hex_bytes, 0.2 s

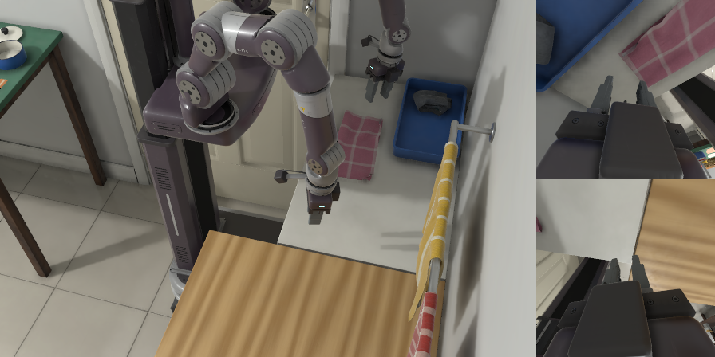R 63 1149 893, -8 99 10, 3 10 -99, 24. L 271 1192 1362, -15 99 -4, -88 -15 -45, 44. Base. Camera 2070, -3 75 66, 100 4 0

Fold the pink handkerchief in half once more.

62F9E07917ED8649EABF181485881583B8365D2880800800800
